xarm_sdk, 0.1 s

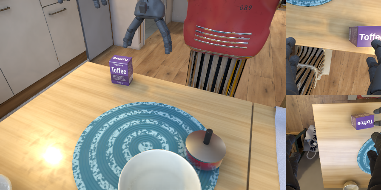R 401 -425 280, 0 0 -100, 0 100 0, 126, tips 18 -74 147, 18 74 147, -18 74 147, -18 -74 147. L 363 -209 146, 21 2 -98, 11 -99 1, 126, tips 18 74 147, 18 -74 147, -18 -74 147, -18 74 147. Camera 938 52 430, -71 -35 -62, -43 90 -1
right.set_servo_cartesian([400.9, -425.1, 280.1, 180.0, -0.1, 180.0])
right.set_gripper_position(850)
right.move_thumb(18.4, -73.8, 146.7)
right.move_index(18.4, 73.7, 146.7)
right.move_middle(-18.4, 73.7, 146.7)
right.move_ring(-18.4, -73.7, 146.7)
left.set_servo_cartesian([362.6, -209.3, 146.0, 179.6, -12.4, 6.6])
left.set_gripper_position(850)
left.move_thumb(18.4, 73.6, 146.6)
left.move_index(18.4, -73.5, 146.7)
left.move_middle(-18.4, -73.5, 146.7)
left.move_ring(-18.4, 73.6, 146.6)

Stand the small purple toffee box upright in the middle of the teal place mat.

right.set_servo_cartesian([400.8, -425.1, 280.1, 180.0, 0.0, 180.0])
left.set_servo_cartesian([364.4, -213.8, 146.8, 179.8, -14.5, -0.5])
left.set_gripper_position(820)
left.move_thumb(18.4, 69.0, 146.6)
left.move_index(18.4, -69.0, 146.6)
left.move_middle(-18.4, -69.0, 146.6)
left.move_ring(-18.4, 69.1, 146.5)
